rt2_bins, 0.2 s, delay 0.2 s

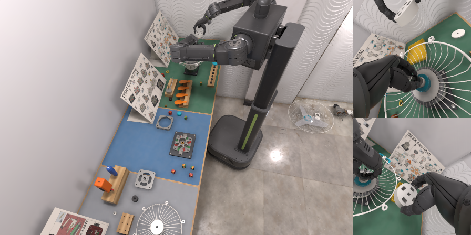R 510 -220 258, 1 0 -100, 98 17 1, 52, tips 13 6 105, 20 73 105, 6 70 105, -8 36 47, -18 35 43. L 507 -83 159, -1 1 -100, -71 70 2, 14, tips 13 -24 105, 20 -51 105, 5 -51 105, -8 -36 47, -18 -35 43. Base. Camera -174 972 1127, 38 -43 -82, -83 -55 -9

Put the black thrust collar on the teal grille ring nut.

0 128 128 128 128 128 128 135 128 128 128 128 128 128 128 128 128 128 128 128 128 128 128 128 128 125 128 128 128 253 128 128 128 128 128 128 128 128 128 128 128 128 128 128 128 128 128 128
